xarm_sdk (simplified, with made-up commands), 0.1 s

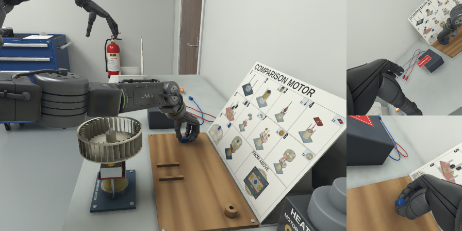R 654 139 873, 0 0 -100, 87 49 0, 14, tips 13 25 105, 18 51 106, 3 51 105, -11 46 102, -23 47 92. L 383 421 1169, 0 0 -100, -100 0 0, 81, tips 13 10 103, 18 -89 104, 3 -90 105, -11 -90 102, -24 -88 86. Base. Camera 487 -562 1266, 16 90 -40, 99 -16 4
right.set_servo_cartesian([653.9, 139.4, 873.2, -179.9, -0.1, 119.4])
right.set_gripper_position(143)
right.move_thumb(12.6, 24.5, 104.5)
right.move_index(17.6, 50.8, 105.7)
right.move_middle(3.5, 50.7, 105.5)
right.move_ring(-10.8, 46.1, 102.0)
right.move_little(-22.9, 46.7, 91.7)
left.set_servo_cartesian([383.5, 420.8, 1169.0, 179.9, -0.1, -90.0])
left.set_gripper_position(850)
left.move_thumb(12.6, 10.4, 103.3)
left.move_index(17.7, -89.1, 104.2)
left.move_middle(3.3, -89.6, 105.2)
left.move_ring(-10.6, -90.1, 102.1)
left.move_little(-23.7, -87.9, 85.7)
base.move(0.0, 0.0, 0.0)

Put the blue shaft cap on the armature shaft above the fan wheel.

right.set_servo_cartesian([654.0, 139.5, 878.1, -179.9, -0.1, 119.4])
right.set_gripper_position(0)
right.move_thumb(13.8, 36.5, 100.9)
right.move_index(17.0, 43.3, 103.9)
right.move_middle(3.0, 48.0, 104.5)
right.move_ring(-10.7, 44.4, 101.8)
right.move_little(-22.9, 45.7, 91.7)
left.set_servo_cartesian([383.5, 420.8, 1168.9, 179.9, -0.1, -90.0])
base.move(-0.2, 0.0, 0.0)
